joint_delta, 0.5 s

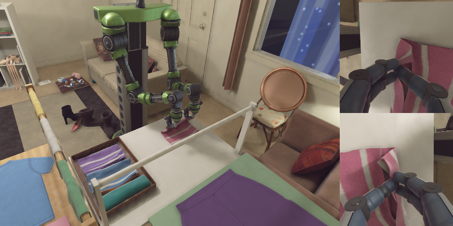R joints -18 21 95 -6 -102 -161, 524 -51 88, -42 0 -91, -90 6 42, 0, tips 0 -7 146, 12 3 148, -12 5 147. L joints -17 20 97 -6 -103 -165, 518 106 88, -42 0 -91, 91 1 -42, 0, tips 0 7 147, 12 -5 148, -12 -5 148. Torso joints 551. Base. Camera 1385 -756 1004, -63 51 -59, 60 80 5

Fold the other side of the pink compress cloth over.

R528608277521570483500t500511495i500491496m500492497 L518604285516565494500t500488494i500510496m500509496 B500500500
